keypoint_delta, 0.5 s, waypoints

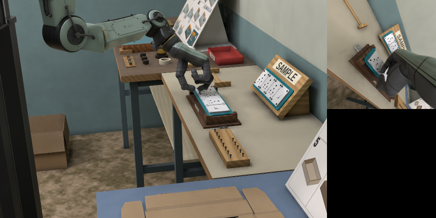R 83 568 1637, 6 90 -43, 99 0 14, 0, tips 22 43 129, 24 69 131, 8 52 90, -14 48 79. Base. Camera 619, -2 36 93, 100 4 0

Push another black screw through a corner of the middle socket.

R500509500501501500501501500t500500500i500500500m500500500r500500499 B500500500
